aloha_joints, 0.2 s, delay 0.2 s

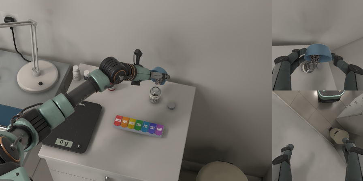R joints 57 0 58 0 -115 -90, 656 -236 208, 0 0 -100, 0 100 0, 126, tips 0 -75 146, 12 74 147, -12 74 147. L joints 19 37 76 -138 46 -62, 679 500 129, 79 3 -62, 39 -79 47, 62, tips 0 42 145, 12 -36 147, -12 -38 146. Torso joints 719. Camera 146 -190 1175, 33 51 -80, 86 -51 2
[0.332, 0.646, 1.332, -2.409, 0.806, -1.084, 0.49, 0.000, 0.042, 0.145, 0.012, -0.036, 0.147, -0.012, -0.038, 0.146, 0.990, -0.001, 1.017, -0.002, -2.007, -1.571, 1.00, 0.000, -0.075, 0.146, 0.012, 0.074, 0.147, -0.012, 0.074, 0.147, 0.719]

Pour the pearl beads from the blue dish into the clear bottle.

[0.401, 0.636, 1.277, -2.319, 0.909, -1.556, 0.37, 0.000, 0.028, 0.143, 0.012, -0.025, 0.145, -0.012, -0.027, 0.145, 0.990, -0.001, 1.018, -0.002, -2.007, -1.571, 1.00, 0.000, -0.075, 0.146, 0.012, 0.074, 0.147, -0.012, 0.074, 0.147, 0.719]
